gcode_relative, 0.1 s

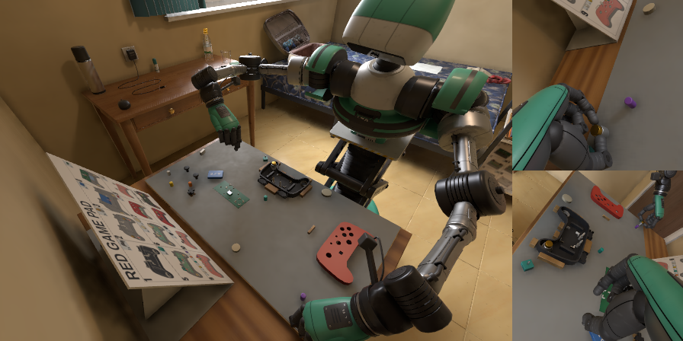R 508 -283 116, 0 0 -100, 18 98 0, 16, tips 15 25 125, 15 68 125, 6 44 75, -9 40 66, -22 39 59. L 744 204 25, 0 0 -100, -70 71 0, 7, tips 18 -31 107, 18 -63 108, 6 -43 74, -10 -40 66, -22 -39 59. Base. Camera 913 213 564, -54 -52 -67, -68 73 -2

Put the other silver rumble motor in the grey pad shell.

T2 G91 G1 X0.0 Y0.0 Z0.0 A0.0 B0.0 C0.0 S4.4
T2 M100 (index) 0.6 1.5 0.0
